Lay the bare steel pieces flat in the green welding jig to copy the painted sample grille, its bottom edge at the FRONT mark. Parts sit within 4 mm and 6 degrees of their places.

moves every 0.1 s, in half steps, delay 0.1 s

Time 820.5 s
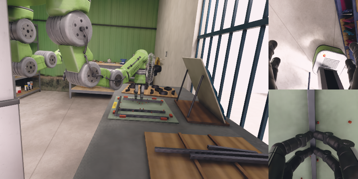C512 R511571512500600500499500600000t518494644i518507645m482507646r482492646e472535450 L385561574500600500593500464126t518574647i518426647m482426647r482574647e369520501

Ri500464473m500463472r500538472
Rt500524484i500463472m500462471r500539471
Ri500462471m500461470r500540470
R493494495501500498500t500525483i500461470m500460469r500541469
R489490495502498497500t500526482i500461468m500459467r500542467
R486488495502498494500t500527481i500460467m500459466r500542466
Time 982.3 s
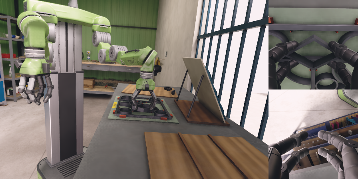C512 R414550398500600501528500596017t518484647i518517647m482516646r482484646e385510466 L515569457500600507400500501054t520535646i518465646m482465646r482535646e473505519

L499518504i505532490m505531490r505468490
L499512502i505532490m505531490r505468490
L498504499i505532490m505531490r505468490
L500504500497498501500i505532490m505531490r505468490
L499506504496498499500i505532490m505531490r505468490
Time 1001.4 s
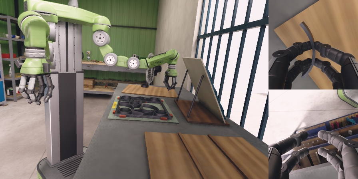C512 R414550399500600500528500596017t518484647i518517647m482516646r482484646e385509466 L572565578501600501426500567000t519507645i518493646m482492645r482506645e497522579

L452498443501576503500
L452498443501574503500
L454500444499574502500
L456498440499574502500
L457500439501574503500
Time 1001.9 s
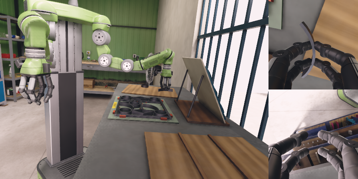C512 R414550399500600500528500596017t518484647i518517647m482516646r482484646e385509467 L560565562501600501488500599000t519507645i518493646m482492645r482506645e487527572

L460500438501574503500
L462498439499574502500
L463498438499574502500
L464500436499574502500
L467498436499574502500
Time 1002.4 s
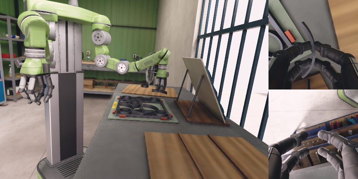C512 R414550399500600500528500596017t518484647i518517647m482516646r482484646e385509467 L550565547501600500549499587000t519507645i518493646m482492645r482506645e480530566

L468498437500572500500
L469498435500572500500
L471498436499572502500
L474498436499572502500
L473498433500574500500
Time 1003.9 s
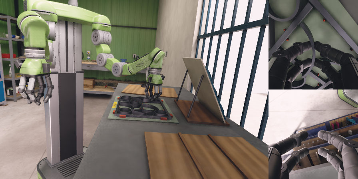C512 R414550398500600500528500596017t518484647i518517647m482516646r482484646e385509467 L531568497500600501567501426000t519507645i518493646m482492645r482506645e477532544

hold
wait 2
Lt499469478i501545462m501543465r501457465
L499498504
L501496506
hold
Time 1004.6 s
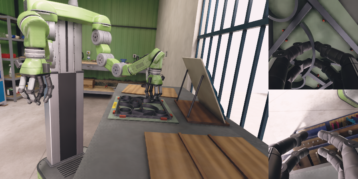C512 R414550398500600500528500596017t518484647i518517647m482516646r482484646e385509467 L531568497500600501567500426000t518507645i518493646m482492645r482506645e477533544

hold
hold
L496500502501502503500
L494502501
L496506502
L498508503
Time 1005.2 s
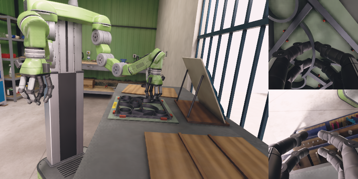C512 R414550398500600500528500596017t518484647i518517647m482516646r482484646e385509467 L531568497499600501567501425000t518507645i518493646m482492645r482506645e477532544

L499510502e501502498
L499514502e501500498
L497516501e498504499
L496514502500498500500e498504499
L495510504500494500500e496502502
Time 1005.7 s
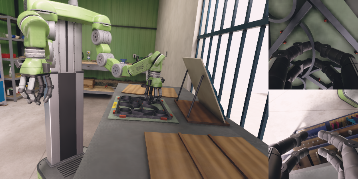C512 R414550398500600500528500596017t518484647i518517647m482516646r482484646e385509467 L531572497499600501567502425000t518507645i518493646m482492645r482506645e476534544

L494508505500490500500
L494506505500490500500
L495504504t500475485i501537474m501535476r501465476
Lt500491496i500514494m500513494r500487494
L498500503t500501500i500500501m500500501r500500501
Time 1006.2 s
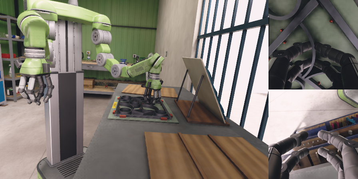C512 R414550398500600500528500596017t518484647i518517647m482516646r482484646e385509467 L530575497498600501571502430000t518507645i518493646m482492645r482506645e475535545

Lt500501500i500499500m500499500r500501500
Lt500501500i500499500m500499500r500501500
Lt500501499i500498499m500498499r500501499
L499500502t500502499i500498499m500498499r500501499
Li500498499m500498499r500501499
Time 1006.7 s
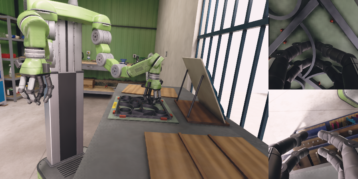C512 R414550398500600500528500596017t518484647i518517647m482516646r482484646e385509467 L530575497498600501571502430003t519510646i518490647m482490646r482509647e475535545

Lm500499500
L499496502
L498486503t500501501i500498501r500503501
L498472506498498499500m500499501
L500456524500494500500t500502501r500503501
L500448549500492500500t500504501i500496500m500496501r500505500
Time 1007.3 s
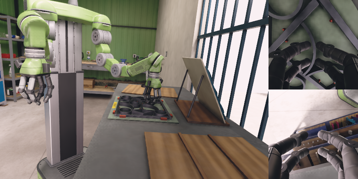C512 R414550398500600500528500596017t518484647i518517647m482516646r482484646e385508467 L530573497499600501571502430008t519512645i518488646m482488646r482511646e475533546

L502464582500484500500t500505500i500495500m500495500r500505500
L501486610502478501500
L501496625502476501500t500503500m500497500
L503500629502476501500
L503500629502476501500r500501500
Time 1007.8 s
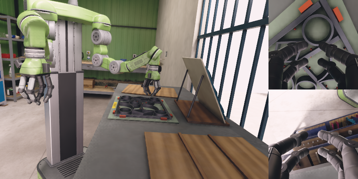C512 R414550399500600501528499596017t518484647i518517647m482516646r482484646e385508467 L530565521499600500582501443019t519517646i518483646m482483646r482517646e469529559

L503500629502476501500
L505500630503474499500
L504502632503474499500
L502502630502476501500
L502500630502476501500
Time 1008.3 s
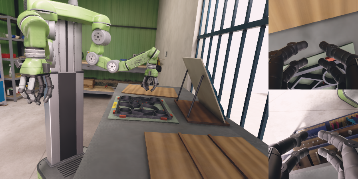C512 R414550399500600501528499596017t518484647i518517647m482516646r482484646e385508466 L532565556500600500593500463020t519518646i518482646m482482646r482518646e462530573

L502500630501474498500
L503500629501474498500
L503500629503476499500
L502500630502476501500
L502500630502474501500
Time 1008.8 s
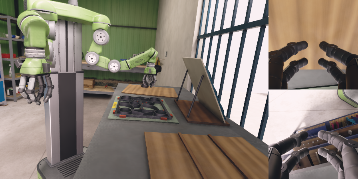C512 R414550399500600500528500596017t518484647i518517647m482516646r482484646e385508466 L533565587500600499599500484020t519518646i518482646m482482646r482518646e462530583

L502500630503474499500
L501500629501476498500
L500500626501476498500
L502502616503476499500
L501504600503480499500
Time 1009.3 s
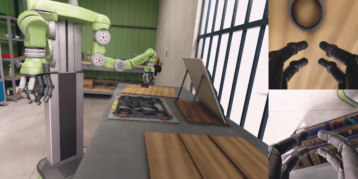C512 R414550399500600500528500596017t518484647i518517647m482516646r482484646e385508466 L534565622500600498600500507020t519518646i518482646m482482646r482518646e469529596

L499510568504488498500
L499514533502494497500
L498510513
hold
hold
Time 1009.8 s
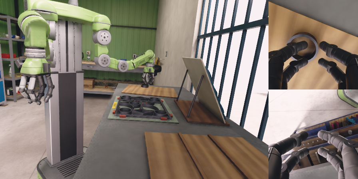C512 R414550399500600500528500596017t518484647i518517647m482516646r482484646e385509466 L535568641500600499598500520020t519518646i518482646m482482646r482518646e473531603

hold
hold
hold
L498498499
L497498498
hold
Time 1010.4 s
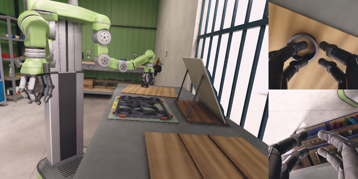C512 R414550399500600500528500596017t518484647i518517647m482516646r482484646e385509466 L535568641501600500598499520020t519518646i518482646m482482646r482518646e473531603

hold
hold
L502502501502500501500
L504508501e502492497
L503518499
L498526499t500498500i500503500m500502500r500498500
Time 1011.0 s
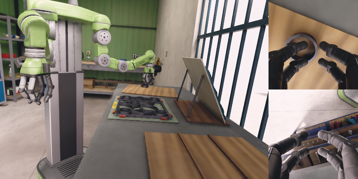C512 R414550399500600500528500596017t518484647i518517647m482516646r482484646e385508466 L536569641500600500598500520020t519518646i518482646m482482646r482518646e473530603

L496520499t500496500i500505500m500504500r500495500
L497506501t500496500
Lt500496500i500505500m500504500r500495500
Lt500496500i500505500m500504500r500495500
Lt500496500i500505500m500504500r500495500
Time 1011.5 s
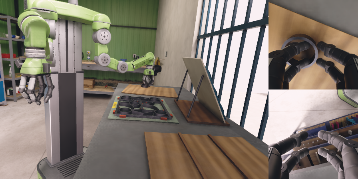C512 R414550399500600500528500596017t518484647i518517647m482516646r482484646e385508467 L536573641500600500598500520012t519515646i518486647m482485646r482514647e472532603

Lt500496500i500501500m500505500r500495500
Lt500495498i500509496m500508497r500491496
Lt500482490i500528484m500527485r500473484
L497496501t500476485i500536476m500535477r500465476
L498484499i500534478r500467478
L498472496500498500500t499479488i500533479m500532480r500468480
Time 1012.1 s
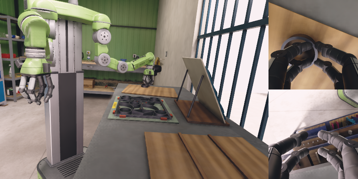C512 R414550399500600500528500596017t518484647i518517647m482516646r482484646e385508467 L536573641500600500598500520002t519509645i518491646m482490645r482509645e472532603

L499460477500494500500t499478487i500535477m500534478r500466478
L500452454500490500500t499480489i500533479m500532480r500468481
L500466420499484502500t499476486i500537474m500536475r500465476
L500486391499478502500t499473483i500541470m500539471r500461472
L503496376499474502500t499471480i500544465m500543466r500458467
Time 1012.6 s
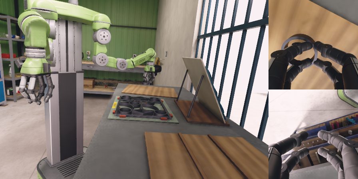C512 R414550399500600500528500596017t518484647i518517647m482516646r482484646e385508467 L536564631500600500596500528001t519508645i518491645m482491645r482508645e471527598

L504498371496472502500
L503500373496472502500
L503500373497474501500t499471481
L503498373497474501500
L503498373496474502500
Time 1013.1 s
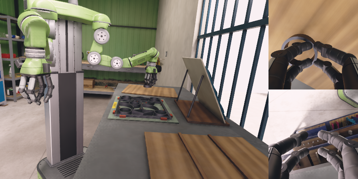C512 R414550399500600500528500596017t518484647i518517647m482516646r482484646e385508467 L537564596500600500586500551001t519508644i518491645m482491645r482508645e464524584

Re501498498 L504498371496474502500e507494466
L503500369496472502500
L504498371497472501500
L503496373497474501500
L503498373497474501500
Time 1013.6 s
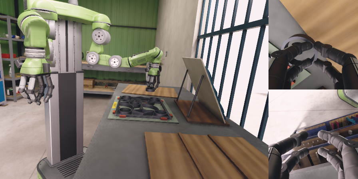C512 R414550399500600500528500596017t518484647i518517647m482516646r482484646e385508467 L538564560499600499570502571001t519508644i518491645m482491645r482508645e466521575

L504498371497472501500
L504496371496472502500
L502498370496474502500
L502498370497474501500
L503498373497474501500
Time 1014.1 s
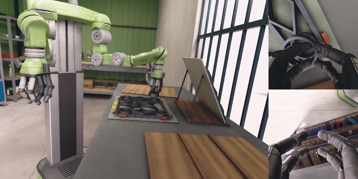C512 R414550399500600500528500596017t518484647i518517647m482516646r482484646e385508467 L539564525497600498550503586001t519508644i518491645m482491645r482508645e473515561

L504498386496476499500
L503502405497480498500
L500510440498486499500
L498514472
L498508492497498498500
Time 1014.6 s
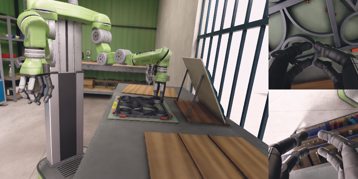C512 R414550398500600500528500596017t518484647i518517647m482516646r482484646e385508467 L540566498497600497532504595001t519508644i518491645m482491645r482508645e480510546

hold
L499498502
hold
L499498502497500501500
L498500503496500502500
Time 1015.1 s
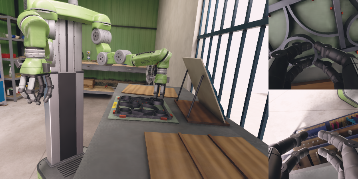C512 R414550399500600500528500596017t518484647i518517647m482516646r482484646e385508467 L540567496498600496531504595001t519508644i518491645m482491645r482508645e480511546

L497504505495500504500
L498504506
L499506504497500501500
L498508503
L496508502
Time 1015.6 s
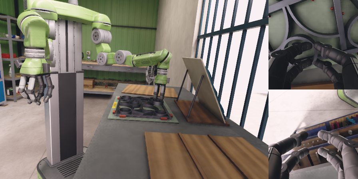C512 R414550399500600500528500596017t518484647i518517647m482516646r482484646e385508467 L540568497496600493531508595001t519508644i518491645m482491645r482508645e480512547

L494506501
L494506501
L496508502
L498510503
L499512502
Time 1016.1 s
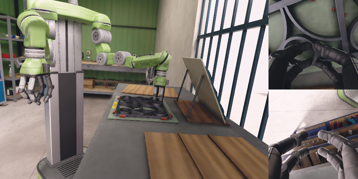C512 R414550398500600500528500596017t518484647i518517647m482516646r482484646e385508467 L539571497496600493531508595001t519508644i518491645m482491645r482508645e479513547

L500512500t499478487i501536476m501535476r501466478
L500508500t500492496i500514494m500513494r500487494
L499504502t500501500i500500501m500499500r500501500
Lt500501500i500499500m500499500
Lt500501500i500498500m500499500r500501500
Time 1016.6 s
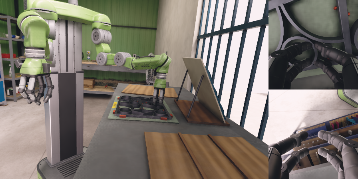C512 R414550398500600500528500596017t518484647i518517647m482516646r482484646e385508467 L540574496496600493531508595003t519509645i518490646m482490646r482509645e480515547

Lt500502499i500498499m500499499r500501499
hold
Lr500502500
Li500499500m500499500
Lt500499501
hold
L499498504t500499500
hold
Li500501500m500501500
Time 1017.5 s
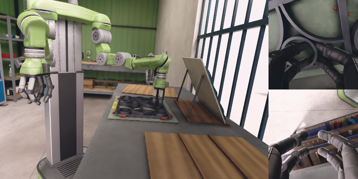C512 R414550398500600500528500596017t518484647i518517647m482516646r482484646e385508467 L540574496496600493531508595008t519511645i518487646m482486645r482511645e480515547

hold
Lr500502501
hold
L499494504i500502499
L499484504m500502499
L497464498500498500500t499507501i500494499m500495500r500509501
L491438489t499515502i500486500m500487500r500514501
L479420466503498499500t499520502i500481501m500481501r500518501
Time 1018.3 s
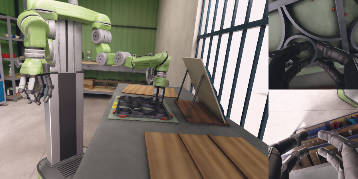C512 R414550398500600500528500596017t518484647i518517647m482516646r482484646e385508467 L540572497496600493531508595007t519511644i518488645m482487645r482513646e480513547

L464414436506494499500t500516501i500484501m500484501r500514500
L451412413507492497500i500490501r500509500
L445412401507492497500
L446414402507492497500m500498500
L451416413504494498500t500501500r500501500
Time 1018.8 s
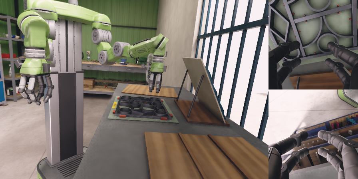C512 R414550398500600500528500596017t518484647i518517647m482516646r482484646e385508467 L529548478499600497526503597049t518533646i518467646m482468646r482532647e478496535

L463430438503496499500
L478454468500496500500
L491476492
L499490502
hold
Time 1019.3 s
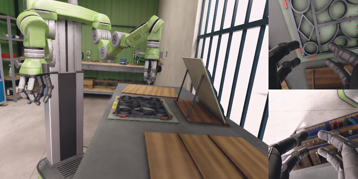C512 R414550398500600500528500596017t518484647i518517647m482516646r482484646e385508467 L521532463500600500521500598051t518533646i518467647m482467646r482533647e476484524

L499500504500500500500
hold
hold
hold
hold
